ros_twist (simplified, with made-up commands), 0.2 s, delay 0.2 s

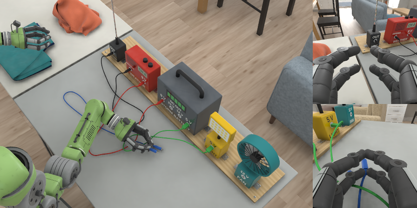R 540 -242 68, 17 -94 -29, -98 -18 -1, 0, tips 18 -4 147, 18 5 148, -18 10 147, -18 -7 146. L 597 411 194, 83 -48 -28, -50 -87 0, 15, tips 18 16 147, 18 -16 147, -18 -16 146, -18 16 147. Base. Camera 56 -708 1331, 43 38 -82, 66 -75 0

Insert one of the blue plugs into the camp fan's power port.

right_twist: {linear: {x: -0.004, y: -0.198, z: 0.113}, angular: {x: -0.31, y: -0.14, z: 0.18}}
right_gripper: {position: 0.000}
right_thumb: {thumb_x: 0.000, thumb_y: 0.000, thumb_z: 0.000}
right_index: {index_x: 0.000, index_y: 0.000, index_z: 0.000}
right_middle: {middle_x: 0.000, middle_y: 0.000, middle_z: 0.000}
right_ring: {ring_x: 0.000, ring_y: 0.000, ring_z: 0.000}
left_twist: {linear: {x: 0.000, y: 0.000, z: 0.000}, angular: {x: 0.00, y: 0.00, z: 0.00}}
left_gripper: {position: 0.015}
left_thumb: {thumb_x: 0.000, thumb_y: 0.000, thumb_z: 0.000}
left_index: {index_x: 0.000, index_y: 0.000, index_z: 0.000}
left_middle: {middle_x: 0.000, middle_y: 0.000, middle_z: 0.000}
left_ring: {ring_x: 0.000, ring_y: 0.000, ring_z: 0.000}
cmd_vel: {linear: {x: 0.000, y: 0.000}, angular: {z: 0.00}}
